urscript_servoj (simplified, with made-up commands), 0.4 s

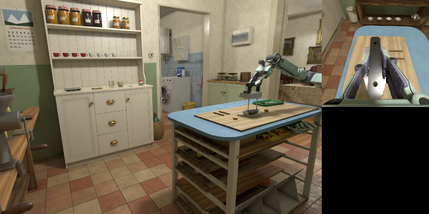R joints 68 87 -66 114 -72 63 -12, 740 63 1003, 40 67 -62, 86 -51 1, 26. Torso joints 596. Base. Camera 698 1400 1129, 47 -86 -22, -88 -48 -3
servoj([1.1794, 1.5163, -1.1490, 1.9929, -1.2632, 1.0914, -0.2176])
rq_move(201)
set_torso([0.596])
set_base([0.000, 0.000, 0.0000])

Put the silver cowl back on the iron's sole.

servoj([1.1858, 1.5040, -1.1604, 2.0102, -1.2723, 1.0821, -0.2149])
rq_move(255)
